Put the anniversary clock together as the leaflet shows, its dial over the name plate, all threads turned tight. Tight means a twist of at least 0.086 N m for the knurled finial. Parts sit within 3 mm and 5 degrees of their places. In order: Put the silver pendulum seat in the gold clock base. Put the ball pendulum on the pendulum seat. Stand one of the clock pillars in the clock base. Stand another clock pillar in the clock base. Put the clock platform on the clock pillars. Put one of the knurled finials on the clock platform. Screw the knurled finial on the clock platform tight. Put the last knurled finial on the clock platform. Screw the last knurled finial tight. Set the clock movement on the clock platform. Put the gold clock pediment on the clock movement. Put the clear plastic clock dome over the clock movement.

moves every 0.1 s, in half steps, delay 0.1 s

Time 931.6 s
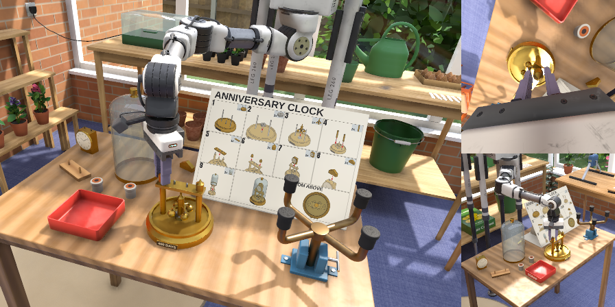C530 R467613407500600500443500582025e475549497

hold
hold
hold
R500500500500508500493
R500502500500546500500e501494498
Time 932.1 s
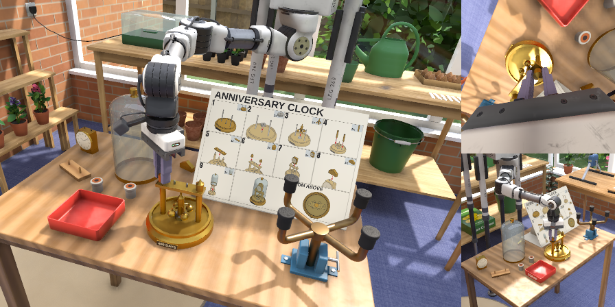C530 R467613407500600500438500579018e475549497

R500502500500586500500
R500502500500604500504e502492501
R500502500498608499500
R500502500497610501500e499494497
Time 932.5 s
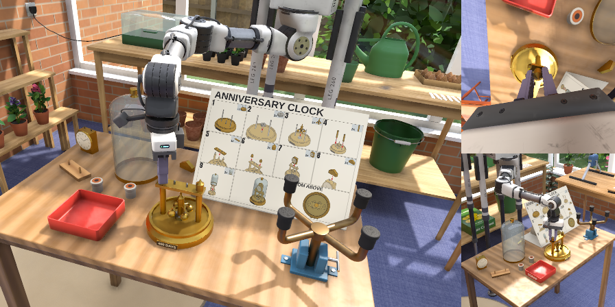C530 R468613407500600500484500599018e476548496

R500502500500610500500
R500502500500610500500e502494497
R500502500498610499500
R500502500498610499500e500492500
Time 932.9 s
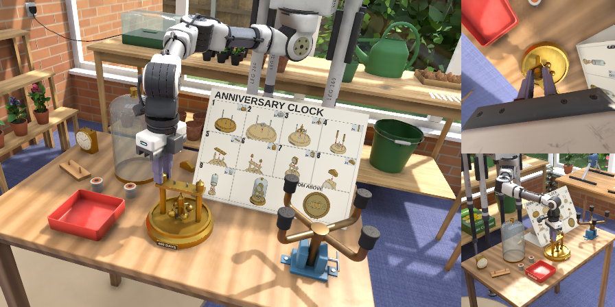C530 R468613407500600500560500580018e476547496

R500502500500610500500
R500502500500610500500e502492501
R500502500500610500500
R500502500500610500500e503488499
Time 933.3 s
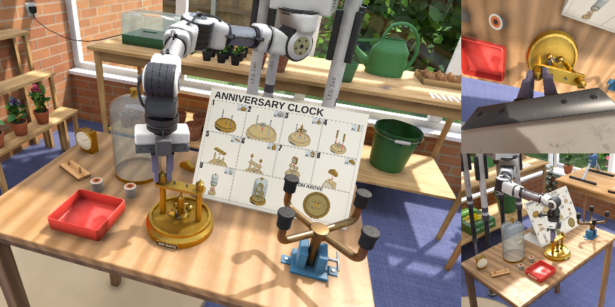C530 R467613407500600500599500513018e476546496

R500502500499610502500
R500502500499608502500e502488501
R500502500498608499500
R500502500498610499500e502488501
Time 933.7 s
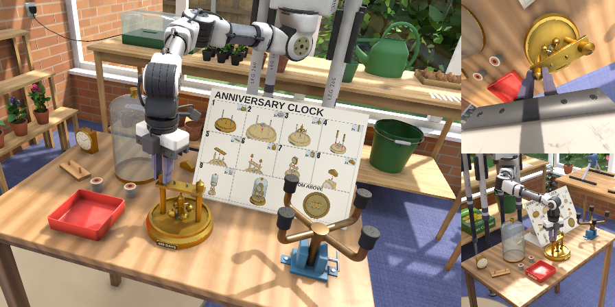C530 R467613407500600500579500438018e476543496

R500502500498610499500
R500502500500610500500
R500502500500610500500e503488502
R500502500498610499500
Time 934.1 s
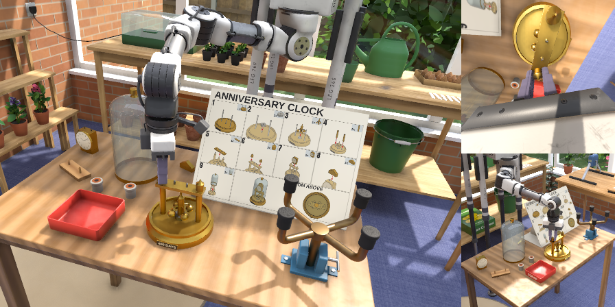C530 R467613407500600500511500401018e477542496

R500502500498610499500e504484497
R500502500500610500500
R500502500499610502500
R500502500499610502500e504488497
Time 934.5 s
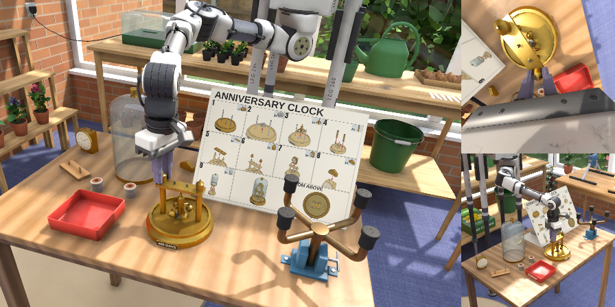C530 R467613407500600500436500423018e478539495

R500502500498602499500
R500502500498564499500
R500502500500524500500
hold
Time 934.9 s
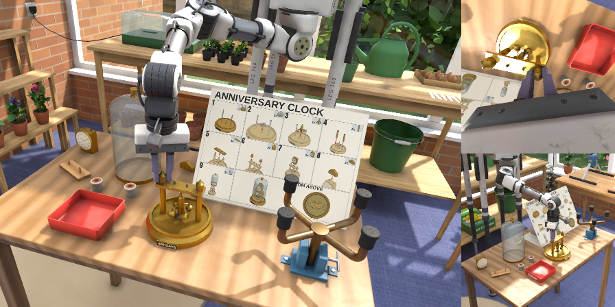C530 R468613407500600499402500479018e478537495

hold
R500502500500500500510
R500502500500500500507
hold
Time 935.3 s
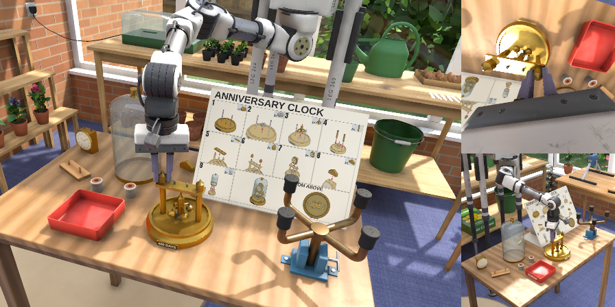C530 R468613407500600500402500482018e478537495

hold
R500500500500492500500
R500498500500454500500e500498500
R500498500500414500500
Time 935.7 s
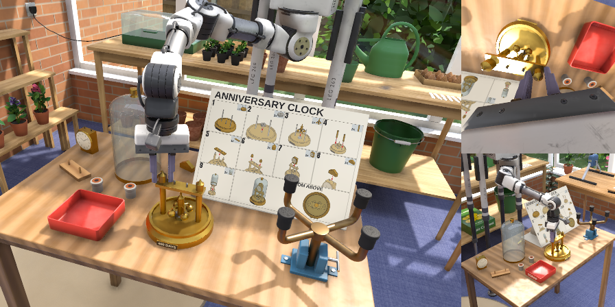C530 R468614407500600500403500476025e478537495

R501498498500394500500
R500500500502392501500e497512501
R500502500502390501500
R500500500500390500500e496510503
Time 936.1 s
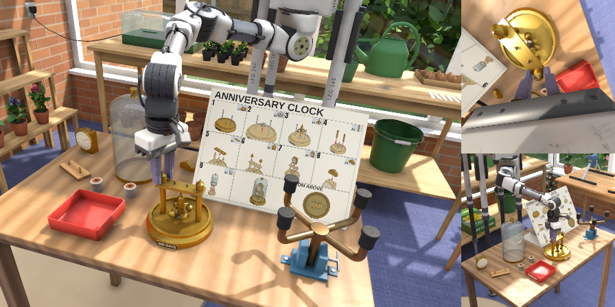C530 R468613407500600500446500416025e477539495

R500500500500390500500
R498500499500390500500e498508499
R500500500502390501500
R500498500502392501500
